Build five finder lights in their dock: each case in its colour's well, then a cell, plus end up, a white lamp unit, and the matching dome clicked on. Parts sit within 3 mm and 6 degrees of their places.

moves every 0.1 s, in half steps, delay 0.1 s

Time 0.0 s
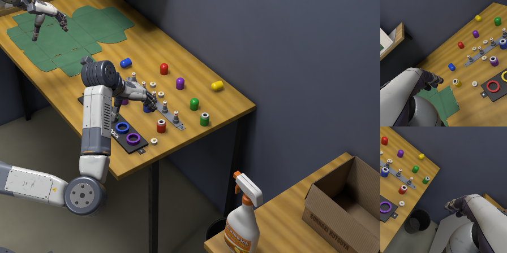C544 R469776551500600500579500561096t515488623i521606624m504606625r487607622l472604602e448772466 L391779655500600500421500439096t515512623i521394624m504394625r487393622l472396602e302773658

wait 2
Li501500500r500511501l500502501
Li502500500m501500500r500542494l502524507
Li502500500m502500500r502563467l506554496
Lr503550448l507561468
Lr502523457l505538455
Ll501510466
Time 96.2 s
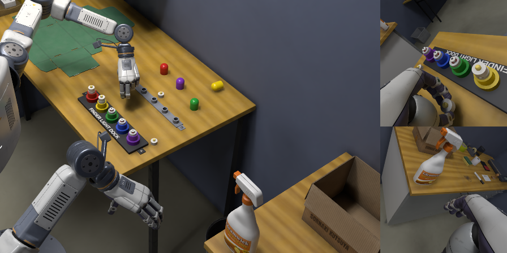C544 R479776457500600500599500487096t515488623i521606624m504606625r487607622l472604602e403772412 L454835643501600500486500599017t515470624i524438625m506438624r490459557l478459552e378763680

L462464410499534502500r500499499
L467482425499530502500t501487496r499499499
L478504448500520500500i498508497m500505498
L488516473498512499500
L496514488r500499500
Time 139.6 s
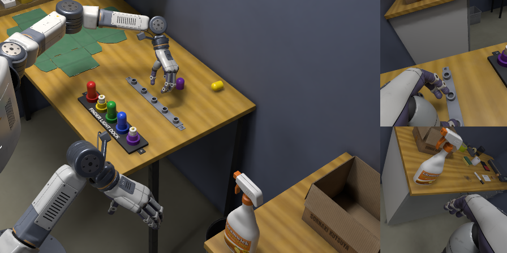C544 R479776457500600500599500487096t515488623i521606624m504606625r487607622l472604602e403772412 L491830654476595478425496566044t515483624i524424626m506423625r490460566l479461559e407774672

L569522592530492470500
L568524590530492470500
L558526576524492474500
L541528557517494481500
L526524535510496489500
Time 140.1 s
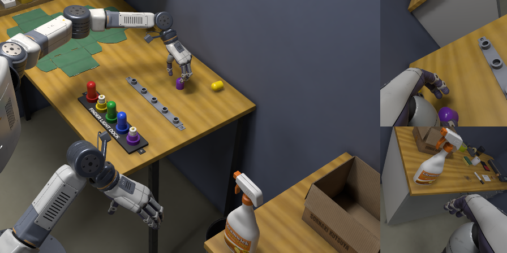C544 R479776457500600500599500487096t515488623i521606624m504606625r487607622l472604602e403772412 L505835673497600496421500561044t515483624i524424626m506423625r490460566l479461559e412776669

hold
L503504503503500499500
hold
hold
L501518498
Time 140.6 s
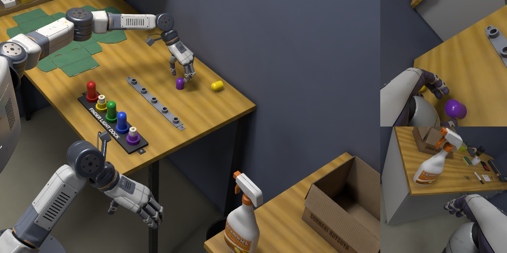C544 R479776457500600500599500487096t515488623i521606624m504606625r487607622l472604602e403772412 L508838676500600500420500560044t515483624i524424626m506423625r490460566l479461559e415777668

L501536498t500495500i500506500m500505500
L501550498502502501500
L500544500i500506500m500505500
L500528500t500496500i500506500m500505500
Li500506500m500505500
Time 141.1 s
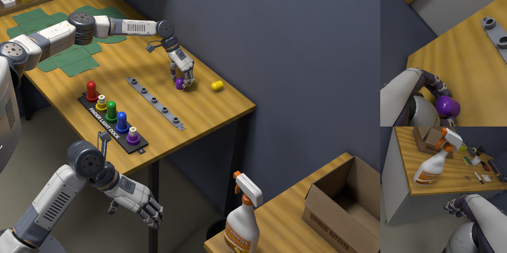C544 R479776457500600500599500487096t515488623i521606624m504606625r487607622l472604602e403772412 L508846676500600501421499561034t515478624i524430626m506429625r490460566l479461559e416781666

Lt500496500i500506500m500505500
Lt500501500i500501500m500505500
Lm500505500
Lt500490498i499506498m500503498r500500499
Lt501479495i498511497m500505497r500500497l501500498
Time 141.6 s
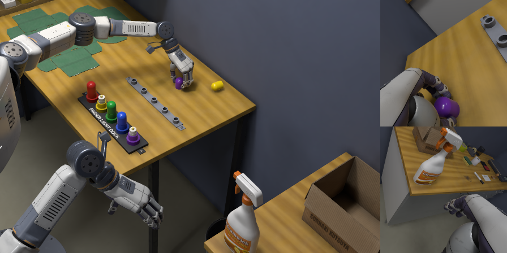C544 R479776457500600500599500487096t515488623i521606624m504606625r487607622l472604602e403772412 L508847676500600501421499561028t515478624i524435625m506435625r490460566l479461559e416781666

Lt501482496i499508498m500504498
Lt502483496i498509498m500506498r500500497l501500497
Lt502483495i498510497m500507497r500500497
Lt502483496m500508497l500500498
L496494492500502500500r500500497l500500498
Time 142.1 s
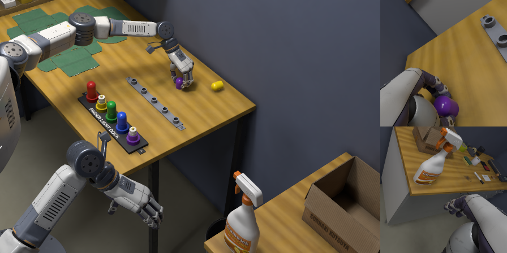C544 R479776457500600500599500487096t515488623i521606624m504606625r487607622l472604602e403772412 L508847676500600501421499561026t515476624i524435626m506434625r491460561l479461556e416781666

L491482482500506500500l500499498e485482512
L480470461500514500500r500500497l500499498
L468464436500524500500
L457466413498532499500r499499498l500499498
L450468402498536499500
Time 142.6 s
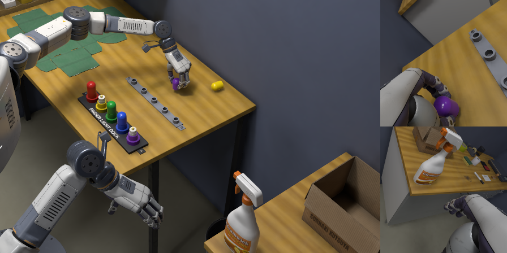C544 R479776457500600500599500487096t515488623i521606624m504606625r487607622l472604602e403772412 L502841664500600501430500572026t515476624i524435625m506434625r490460558l479460553e409777671

L448472401498536499500t503480495i499511497m500508497
L449474399500538500500t503477493i498513496m500509496r500499499l500499499
L451474400499538502500t503475492i498514495m500510496
L449472397499538502500r500498499
L449472397499538502500
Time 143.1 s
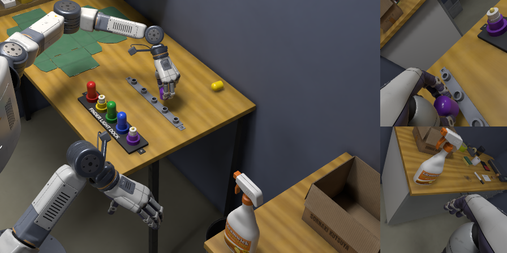C544 R479776457500600500599500487096t515488623i521606624m504606625r487607622l472604602e403772412 L491835643501600501453500588025t515475624i524436625m506435625r490459556l478458551e403774674

L449472399498538499500e499490502
L449472399497538501500e507490498
L449472397497538501500
L449472397499538502500
L449472397500538500500
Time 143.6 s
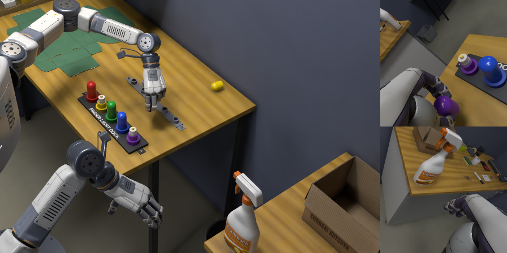C544 R479776457500600500599500487096t515488623i521606624m504606625r487607622l472604602e403772412 L478827616501600500486500599025t515475624i524436625m506434625r490457556l478458551e404772674

L450478402500538500500
L453488405499536502500
L462502423499530502500
L474518446499520502500
L486524474
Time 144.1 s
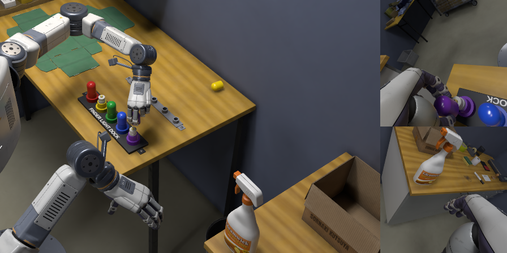C544 R479776457500600500599500487096t515488623i521606624m504606625r487607622l472604602e403772412 L468825595500600501513499599025t515475624i524436625m506434625r490457556l478458551e411775670

L493516489498504499500
hold
L500500500
hold
L500500500499500502500
L500504500499500504500t504475492
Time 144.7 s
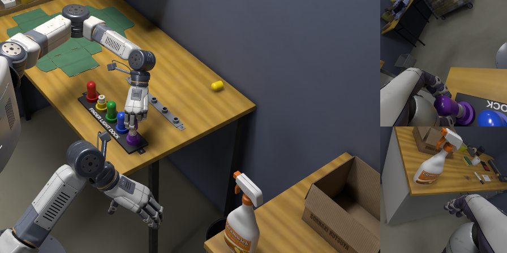C544 R479776457500600500599500487096t515488623i521606624m504606625r487607622l472604602e403772412 L467828594501600500514500599025t515475624i524436625m506434625r490457556l478458551e412775670

L500508500500500506500
L500514500
L500516500
L500520500e503498499
L500522500
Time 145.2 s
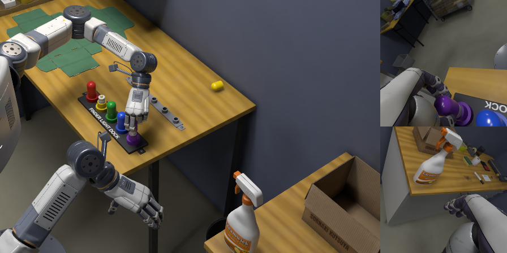C544 R479776457500600500599500487096t515488623i521606624m504606625r487607622l472604602e403772412 L466830594498600500514501599025t516475624i525435625m506435625r490457556l478458551e412776669

L500518500
L500514500
L500510500
L500510500
hold
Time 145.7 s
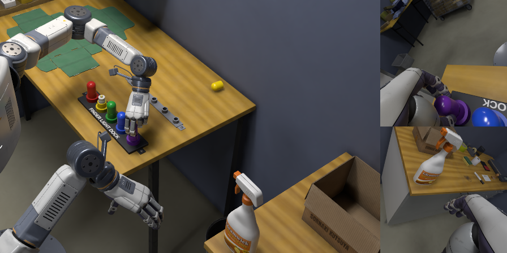C544 R479776457500600500599500487096t515488623i521606624m504606625r487607622l472604602e403772412 L466834594498600500514501599025t516475624i525435625m506435625r490457556l478458551e413776669

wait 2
Lt501487497i499507498m500505498
Lt501500500i500501500m500501500
Lt500502500i500498500m500498500
Lt500504500i500496500m500496500
Lt500505500i499492500m500494500r500501502l500501501
Lt499504500i499493500m500494500r500503503l500500503
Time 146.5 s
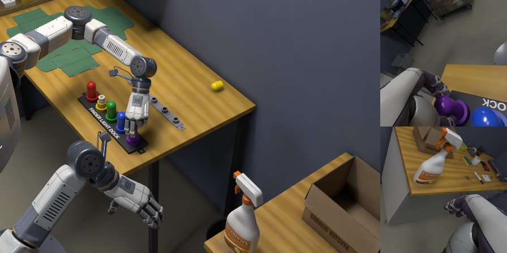C544 R479776457500600500599500487096t515488623i521606624m504606625r487607622l472604602e403772412 L466834594498600500514501599032t516479624i525432625m506431625r490457556l478458551e413777669

Lt499501500i499496500r500502506l500501503
Lt499499500r500501504l501502506
L500488500t500501500i500497500m500497500r500500503
L500468500t500502500r500500502l500500503
L508442507499498497500r500500502l500500502
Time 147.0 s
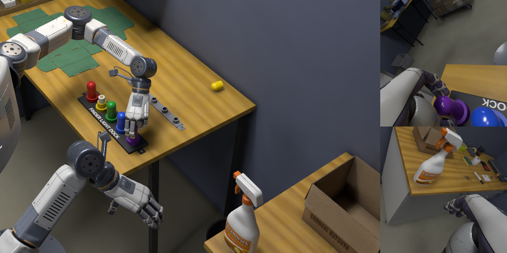C544 R479776457500600500599500487096t515488623i521606624m504606625r487607622l472604602e403772412 L466834594498600500514501599040t515481624i524426626m507426625r490460562l479461557e413776669

L522420523501494492500r500500502
L542424544503490486500r500500502
L560452566505486479500r500500502
L574488579506482472500
L580508586506480470500
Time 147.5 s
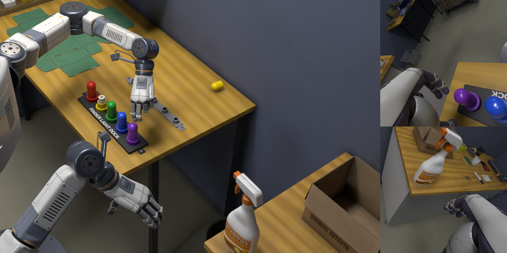C544 R479776457500600500599500487096t515488623i521606624m504606625r487607622l472604602e403772412 L475819603508600502507498600044t515483624i524424626m507424625r490460565l478461559e409772672

L582518586507480468500
L578522585506482470500
L578524585507482468500
L581524584507480468500e492498504
L581524584507480468500
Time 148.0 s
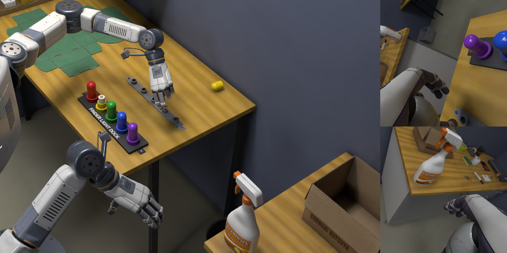C544 R479776457500600500599500487096t515488623i521606624m504606625r487607622l472604602e403772412 L496823624532594510490493599044t515483624i524424626m507424625r490460566l478461559e406773673

L583522584507480468500
L581524584507482468500
L581524584507482468500
L581526584507480468500
L581524584507480468500
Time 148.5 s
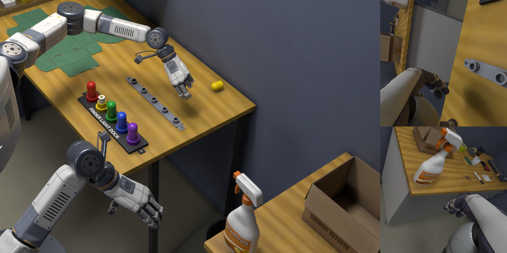C544 R479776457500600500599500487096t515488623i521606624m504606625r487607622l472604602e403772412 L514828643550584520474493596044t515483624i524424626m507424625r490460566l478461559e407775672

L581526582507480468500
L583524582507482468500
L582526580506482470500e544538467
L579528577506482470500e551544459
L567528564505484474500
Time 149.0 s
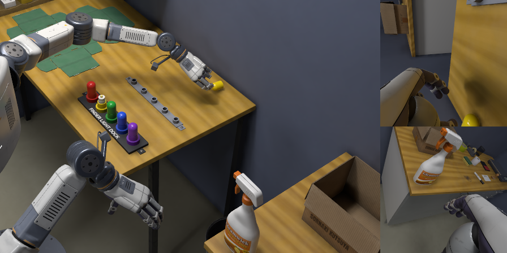C544 R479776457500600500599500487096t515488623i521606624m504606625r487607622l472604602e403772412 L536834666566567534456497590044t515483624i524424626m507424625r490460566l478461559e418784665

L549530547505488480500
L529524527502492488500
L513514511
hold
hold
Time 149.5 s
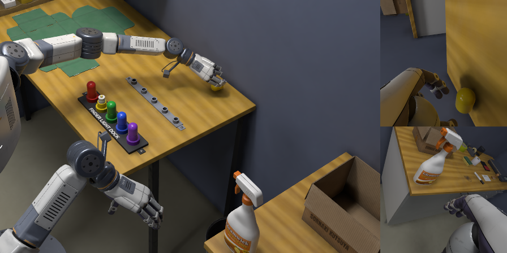C544 R479776457500600500599500487096t515488623i521606624m504606625r487607622l472604602e403772412 L545838675571558541449501586044t515483624i524424626m507424625r490460566l478461559e423791658

hold
L500518500502498501500
L501536498502496501500t500495500i500506500m500504500
L499548497502496501500
L500544500i500506500m500504500
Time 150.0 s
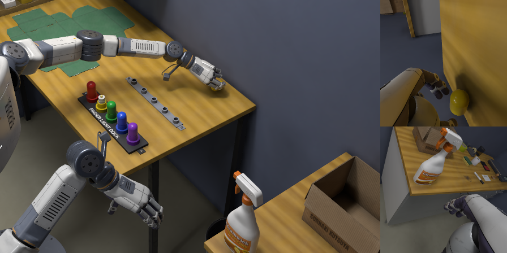C544 R479776457500600500599500487096t515488623i521606624m504606625r487607622l472604602e403772412 L545844674570558543448500585037t515479624i524428626m506427625r490460566l478461559e424794657

L500528500t500496500i500506500m500504501
L500512500i500506500m500504501
Lt500496500i500506500m500505500
Lt500501500i500501500m500506500
Lm500506500
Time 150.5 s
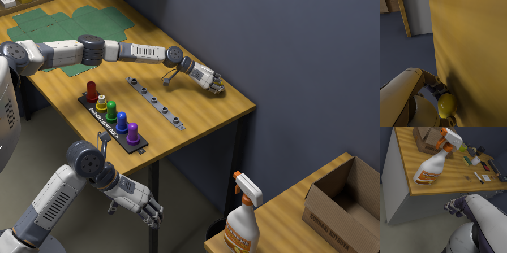C544 R479776457500600500599500487096t515488623i521606624m504606625r487607622l472604602e403772412 L545847674570557543448500585029t515477625i524433626m506432626r490460566l478461559e425796655

Lt501494499i499505499m500502499
Lt501483496i499510497m500504497r500499498l501500498
Lt501482496r500500497
Lt502481495i499510497m499506497r500500497l501500497
Lt503481495m499507497r500500497
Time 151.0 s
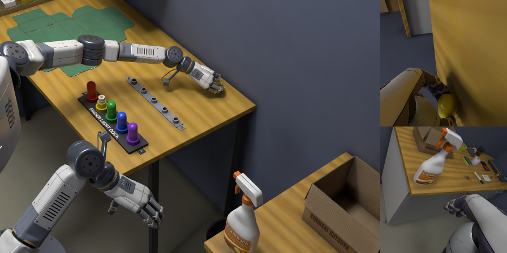C544 R479776457500600500599500487096t515488623i521606624m504606625r487607622l472604602e403772412 L545847675570557543448500585027t514476624i525435625m506434625r490460563l479460557e425796655

Li498511497r500500497l500500498
L495492496497500501500m500507498r500500497l500500498
L481480493495500507500r500500497l500500498
L460468486491498514500
L435464479486498523500r500499497l500499498
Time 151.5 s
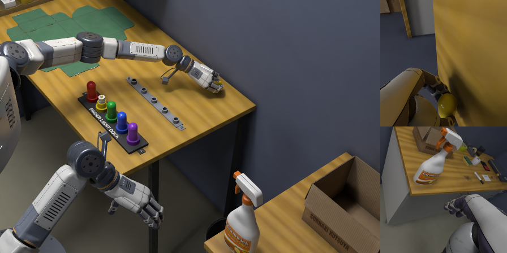C544 R479776457500600500599500487096t515488623i521606624m504606625r487607622l472604602e403772412 L542844673567561542447500585027t515476624i524435626m506434625r490460559l479460554e421792660

L414468472479498529500t502480495m500508497l500499498e439426563
L405474469475498534500t503479494i498513496
L403476468475498536500t503476494i497514496m499510497r499499499l500499499
L405478469477500536500t503474492i497515495m499511496l500499499
L405476469477500534500r500499499
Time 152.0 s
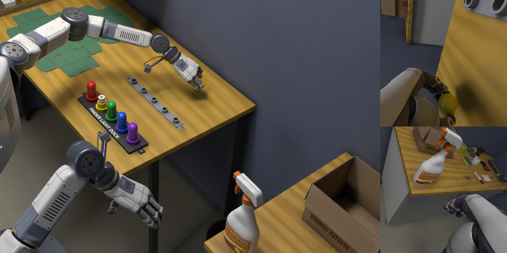C544 R479776457500600500599500487096t515488623i521606624m504606625r487607622l472604602e403772412 L519839665547583530446501584026t515476624i524434626m506434625r490459557l478459551e407777672

L405476469475498534500r500498499
L403476468475498536500
L405476469475498536500
L406476467477500536500
L408476467477500536500
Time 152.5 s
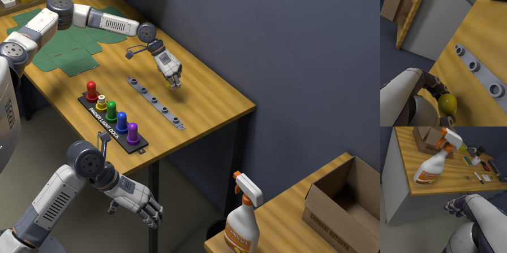C544 R479776457500600500599500487096t515488623i521606624m504606625r487607622l472604602e403772412 L495834657522597513444501583026t515476624i524434626m506434625r490457556l478458551e394771677

L408476467475500536500
L407478469475498534500
L407478469475498534500
L405480469477498536500
L407480469477500536500
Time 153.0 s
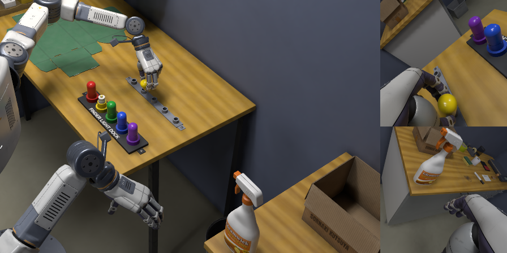C544 R479776457500600500599500487096t515488623i521606624m504606625r487607622l472604602e403772412 L474829650496600496443501582026t515476624i524434626m506434625r490457556l478458551e386767679

L405480469475500536500
L407480469475500534500
L405482469475498534500e456488504
L407488469477498534500
L411496471477498534500
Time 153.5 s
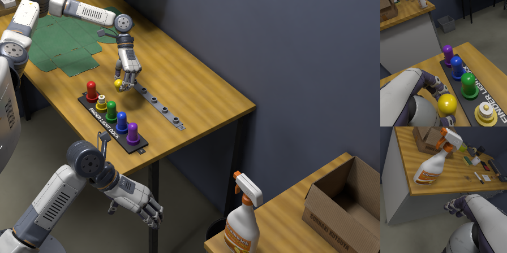C544 R479776457500600500599500487096t515488623i521606624m504606625r487607622l472604602e403772412 L447824641467591475441501581026t515476624i524434626m506434625r490457556l478458551e373762680

L426510476481500529500
L451524483487500519500
L474526491492500510500
hold
L498504499
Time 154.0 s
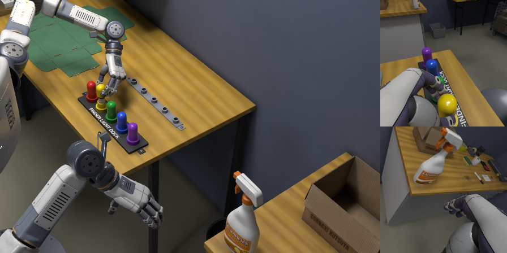C544 R479776457500600500599500487096t515488623i521606624m504606625r487607622l472604602e403772412 L435828636454582466441500581026t515476624i524435626m506434625r490457556l478458551e371761680

L500500500
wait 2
L503506499
L503510499
L503514499
L500516500
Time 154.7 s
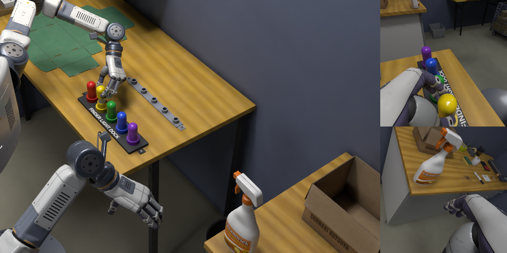C544 R479776457500600500599500487096t515488623i521606624m504606625r487607622l472604602e403772412 L436829636454582466441500581026t515476624i524435626m506434625r490457556l478458551e371761680

L500520500
L498522499
L500520500
L500514500
L500510500
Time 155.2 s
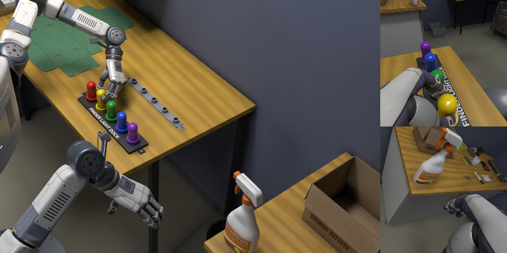C544 R479776457500600500599500487096t515488623i521606624m504606625r487607622l472604602e403772412 L436833636454582466441500581026t515476624i524435625m506434625r490457556l478458551e373762680

L500512500
L500512500
L499512502502500501500
hold
L499510502
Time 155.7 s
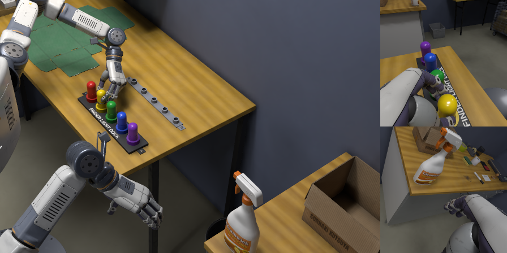C544 R478776457500600500599500487096t515488623i521606624m504606625r487607622l472604602e403772412 L436834636454582466441501581026t515476624i524436625m506435625r490457556l478458551e373762680

Lt502474492i498514496m500509497
L499502502
L499486502
L500472500
L501460498
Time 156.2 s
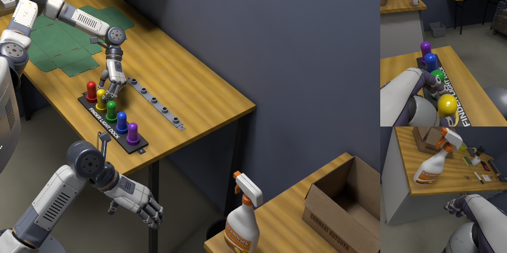C544 R479776457500600500599500487096t515488623i521606624m504606625r487607622l472604602e403772412 L436832636454582466441500581026t513476624i524435626m507434625r490457556l478458551e372761680

L501466498
L500480500
Lt505474492m499510496
hold
hold
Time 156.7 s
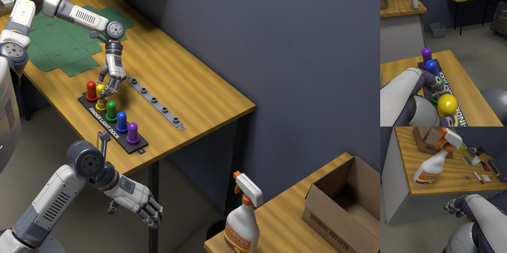C544 R479776457500600500599500487096t515488623i521606624m504606625r487607622l472604602e403772412 L436827636454582467441500581026t514476624i524435626m506434625r490457556l478458551e371760680

L500508500502500501500
L498514499504500501500
L500518500504500501500
L502514501
L501508503
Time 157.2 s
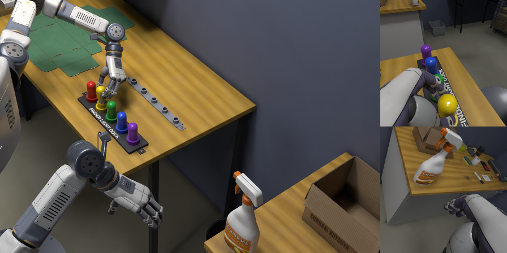C544 R479776457500600500599500487096t515488623i521606624m504606625r487607622l472604602e403772412 L436830636453582468441498581026t514476624i524435626m506434625r490457556l478458551e372761680

L497504501
hold
L499500497
L501500496
L503502497
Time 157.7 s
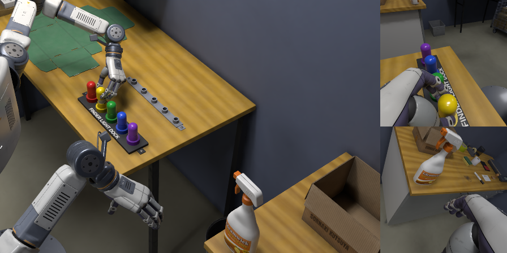C544 R479776457500600500599500487096t515488623i521606624m504606625r487607622l472604602e403772412 L436830636453582468441498581026t514476624i524435626m506434625r490457556l478458551e372761680

L502502501
L501502503
hold
L500502500
L498510499
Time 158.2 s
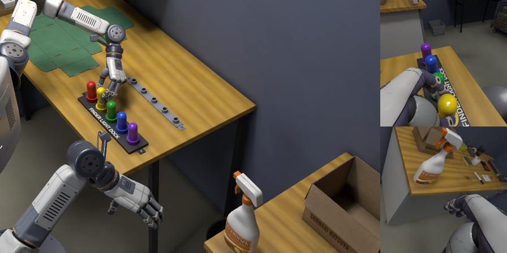C544 R479776457500600500599500487096t515488623i521606624m504606625r487607622l472604602e403772412 L436831636453582468441498581026t514476624i524435626m506434625r490457556l478458551e372761680

L498518499
L500518500
L500514500
L500512500
L500510500
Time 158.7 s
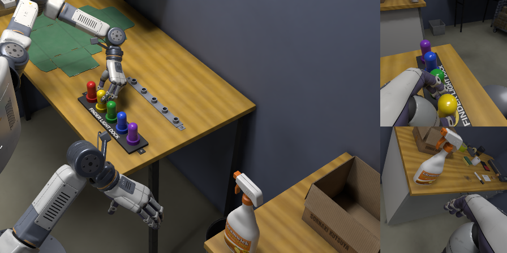C544 R479776457500600500599500487096t515488623i521606624m504606625r487607622l472604602e403772412 L436834636453582468441498581026t514476624i524435626m506434625r490457556l478458551e373761680

L500506500
hold
Lt505474492i497516495
hold
hold
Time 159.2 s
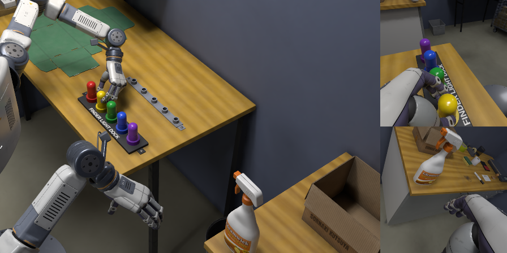C544 R479776457500600500599500487096t515488623i521606624m504606625r487607622l472604602e403772412 L436835636453582468441498581026t515476624i524435626m506435625r490457556l478458551e374762680

Lt501486497i499508498m500504499
Lt499500500i501500500m500499500
Lt499502500i500498500m500497500
Lt499504500i500496500m500496500
Lt499505500i499492500m500494500r500501502l500501501
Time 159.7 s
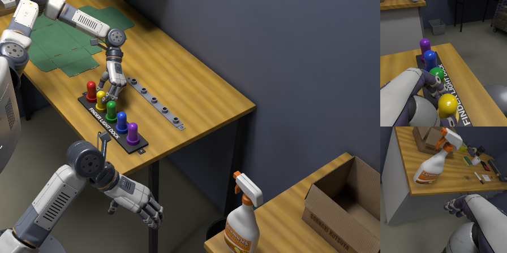C544 R479776457500600500599500487096t515488623i521606624m504606625r487607622l472604602e403772412 L436835636453582468441498581030t516478624i524433626m506433625r490457556l478458551e374762680

Lm500495500r500503503l500501503
Lt500500499i500496499r500501505l500501503
Lt500498500i500500499r500501503l501502506
L500488500r500499504l500500503
L500468500r500501505l500499503
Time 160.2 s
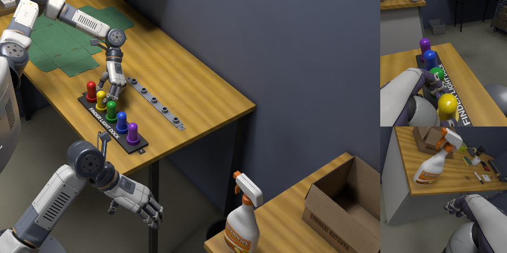C544 R479776457500600500599500487096t515488623i521606624m504606625r487607622l472604602e403772412 L436835636453582468441498581038t515480624i524426625m506427625r490459561l478461557e373761680

L507442492501502496500t500488500i500511500m500511500r500501505l501500503
L514420477505504491500t500488500
L531420454508506484500t500492500i500508500m500507500
L546440429512510477500t501493498i499502499m500502499r500500499l500501500
L559468411515514469500t500498500i500502500m500502500r499500500
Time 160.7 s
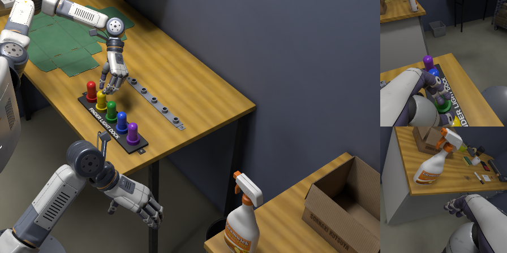C544 R479776457500600500599500487096t515488623i521606624m504606625r487607622l472604602e403772412 L440820631459587473443499582018t515470624i524437625m506437625r490460566l479461560e370760680

L565488406516516466500t500494498i499503499m500504499r500500499l500500499
L566500404516514466500t501487495i499507498m499507497r500500497l501499498
L564506404516514466500t500498500i500501500m500501500r501500500l501500500
L563508406516514466500t501493498i500503499m500503499r500499499l500500499
L560510409516514467500t499506502i501497501m500498501r500500502l500500501
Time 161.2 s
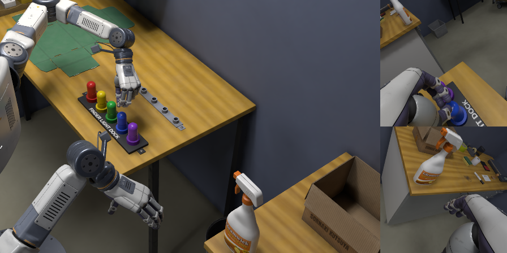C544 R479776457500600500599500487096t515488623i521606624m504606625r487607622l472604602e403772412 L456819609482598490454501589004t516460622i523441624m506442624r490460565l479461558e385766679

L551514422514512471500t500494498i500503499m500504499r500500499l500500499
L538518441510510478500t499508503i501497502m500497502r500500502l500500502e557518482
L523516466505506487500r500500501l500500501
L510510484502502494500
hold
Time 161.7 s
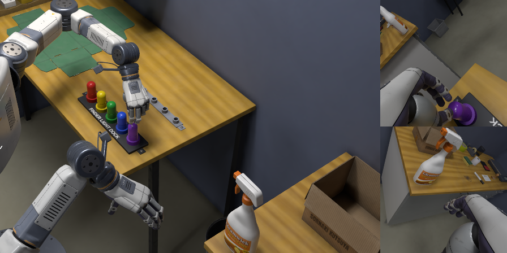C544 R479776457500600500599500487096t515488623i521606624m504606625r487607622l472604602e403772412 L467822594500600500462500592012t515466624i524439626m506440625r490460566l479461559e402772675

Lm500499500
hold
L499502502
L499510502
L499522504
L499528502
